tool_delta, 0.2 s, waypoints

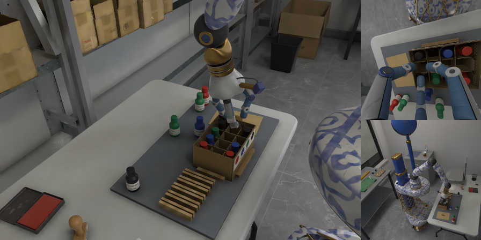R 131 470 656, 29 96 6, -90 29 -32, 26, tips 0 -22 146, 18 10 146, -18 11 146. Base. Camera 1147, -1 59 81, 100 3 0

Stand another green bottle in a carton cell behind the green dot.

R469535488495504493502t500499500i501501500m499501500 B500500500
